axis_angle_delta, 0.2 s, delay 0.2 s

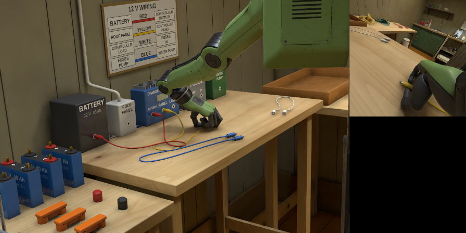R 342 -590 -4, -7 -27 -96, -99 15 3, 11, tips 17 29 106, 18 65 108, 6 44 74, -10 40 66. Base. Camera 99 1129 530, 20 -94 -27, -98 -19 -6

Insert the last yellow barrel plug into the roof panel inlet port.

position: -0.1 0.0 -0.1; rotation: 0.39 0.88 -0.26 0.3; gripper: 0.3; thumb: 0.0 0.3 0.1; index: 0.1 -0.9 0.0; middle: -0.1 0.0 -0.1; ring: 0.0 0.0 0.0
base: 0.0 0.0 0.0
